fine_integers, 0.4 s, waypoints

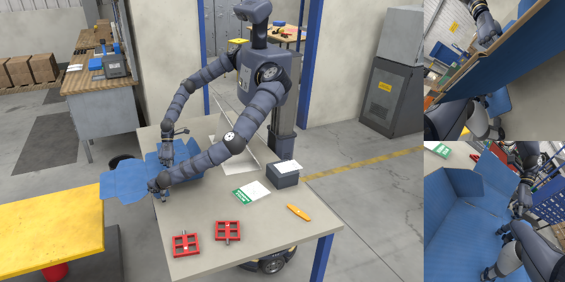R 528 29 835, 2 0 -100, 29 96 0, 60, tips 13 -4 125, 13 96 126, 6 45 63, -10 43 56, -22 42 51. L 615 206 820, 13 -9 -99, -20 97 -12, 29, tips 16 -16 107, 16 -78 108, 6 -43 74, -10 -41 66, -21 -39 59. Base. Camera 634 1272 1720, -22 -83 -51, -96 28 -5
52841,2853,83544,4587,30922,28,5997,1254,-422,12451,1314,9618,12613,614,4532,6272,-1046,4271,5586,-2213,4211,5098,61529,20606,81958,-3169,29987,-1643,2922,1600,-1627,10675,1592,-7770,10789,595,-4328,7393,-978,-4055,6602,-2139,-3867,5930,0,0,0

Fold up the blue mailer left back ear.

52438,2122,80526,4574,31110,-304,4478,1512,1420,12648,1499,8002,12827,617,4460,6251,-1066,4298,5565,-2174,4213,5106,61912,19744,81390,-3153,30060,-1676,2918,1580,-1659,10663,1520,-7841,10783,596,-4329,7403,-985,-4085,6623,-2105,-3910,5913,0,0,0
